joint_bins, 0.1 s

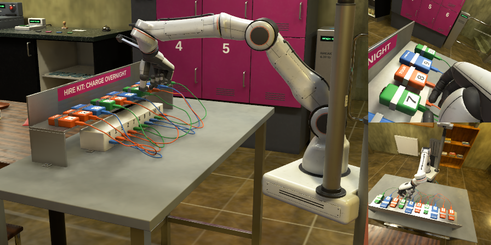R joints -30 34 62 -69 98 81, 735 217 965, 21 7 -98, 31 -95 0, 8, tips 24 46 154, 25 88 156, 9 62 105, -14 58 92, -30 56 84. Torso joints 360. Base. Camera -797 1453 1401, 70 -66 -28, -68 -73 0

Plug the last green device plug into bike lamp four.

122 122 134 125 134 127 15 128 128 128 128 128 128 128 128 128 128 128 128 128 128 128 128 128 128 128
